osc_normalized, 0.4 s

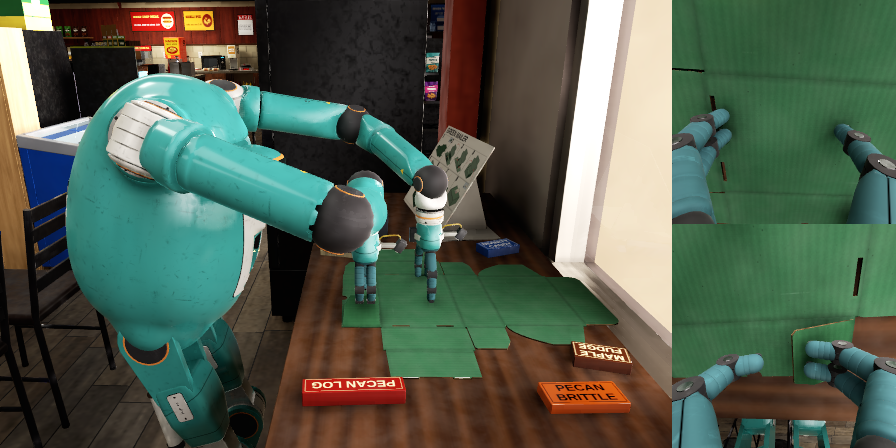R 359 -39 31, 1 6 -100, -2 -100 -6, 38, tips 0 -28 129, 12 28 130, -12 27 130. L 502 53 18, 1 0 -100, 0 -100 0, 111, tips 0 63 145, 12 -65 146, -12 -65 145. Base. Camera 323 -1041 527, -2 95 -32, 100 2 -1

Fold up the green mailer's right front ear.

[-0.004, -0.241, 0.124, -0.019, 0.000, 0.001, 0.84, 0.000, 0.083, -0.022, 0.000, -0.073, -0.017, 0.000, -0.076, -0.018, 0.000, 0.000, 0.000, 0.000, 0.000, 0.000, -0.71, 0.000, 0.000, 0.000, 0.000, 0.000, 0.000, 0.000, 0.000, 0.000, 0.000, 0.000, 0.000]
